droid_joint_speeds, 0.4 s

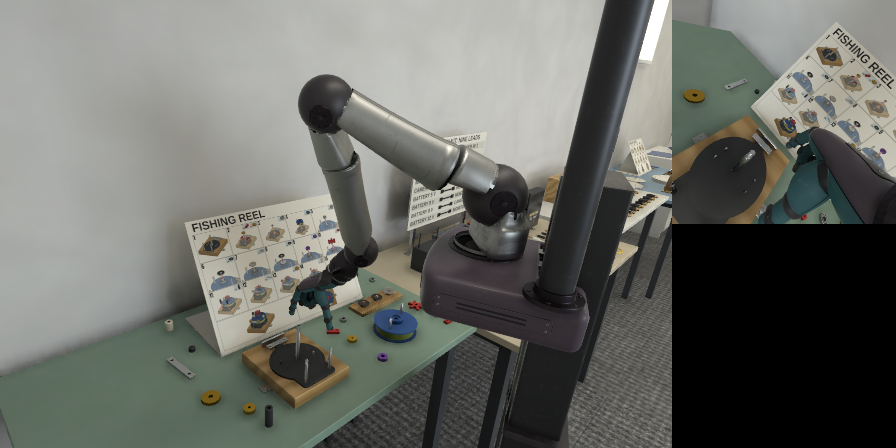R joints -23 65 -23 128 -9 -47 35, 431 -2 123, 0 2 -100, 99 -12 0, 67, tips 15 -9 124, 15 102 125, 6 43 75, -10 40 66, -22 39 60. Torso joints 939. Base. Camera 17 857 732, 36 -86 -35, -91 -41 6

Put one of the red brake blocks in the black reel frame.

[0.59, 0.39, -0.24, -0.38, -1.07, -0.51, -0.12, 0.60, 0.001, 0.035, -0.026, 0.001, -0.045, -0.036, 0.000, 0.000, 0.000, 0.000, 0.000, 0.000, 0.000, 0.000, 0.000, 0.000, 0.000, 0.000, 0.000]
